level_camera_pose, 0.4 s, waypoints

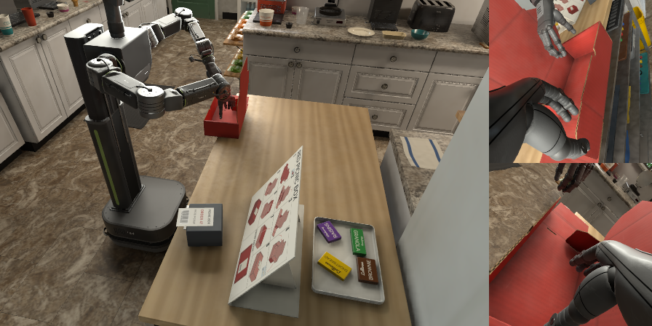R -73 775 1316, -1 100 -1, 26 1 97, 80, tips 12 -7 104, 18 86 105, 3 85 105, -11 86 102, -23 84 88. L -141 773 1561, 6 99 -8, -52 10 85, 31, tips 13 -16 105, 20 -60 105, 5 -60 105, -8 -34 55, -18 -33 50. Base. Camera 1757, 2 63 77, 100 -3 0
R482694579499600499526501597080t500500500i500500500m500500500r500500500l500500500 L465693640506599492448510585031t500500500i500500500m500500500r500500500l500500500 B500500500

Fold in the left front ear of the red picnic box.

R484713586500600500532500595080l500501500 L462695642509599488441515579018t500489498i500506499m500506498r499500500l500500498
